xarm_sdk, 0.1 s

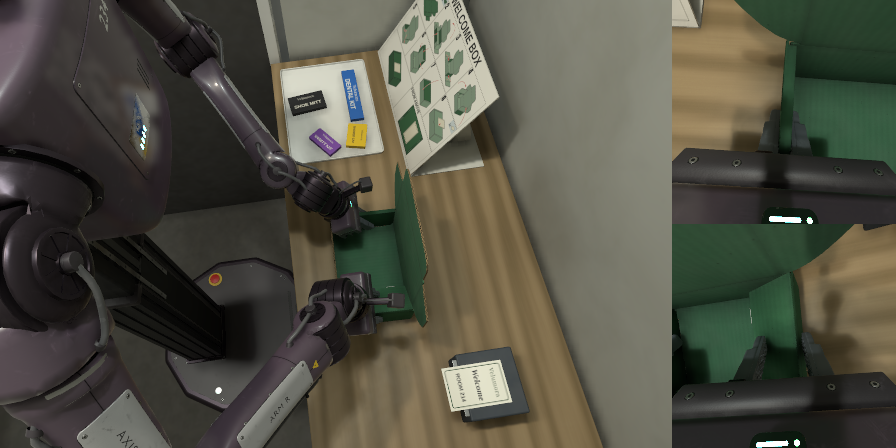R 405 -146 868, 39 13 -91, -6 -98 -16, 41. L 427 65 823, 55 -1 -83, -4 -100 -2, 9. Base. Camera 322 -374 1775, 3 42 -91, 99 -14 -3
right.set_servo_cartesian([405.1, -145.8, 868.4, -169.8, -22.1, -7.1])
right.set_gripper_position(316)
left.set_servo_cartesian([426.7, 65.2, 822.8, -178.9, -33.5, -3.0])
left.set_gripper_position(69)
base.move(0.0, 0.0, 0.0)

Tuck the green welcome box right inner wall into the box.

right.set_servo_cartesian([407.5, -144.4, 861.7, -175.0, -24.5, -5.0])
right.set_gripper_position(312)
left.set_servo_cartesian([427.0, 66.8, 815.3, -177.9, -34.8, -3.6])
left.set_gripper_position(4)
base.move(0.1, 0.0, 0.0)
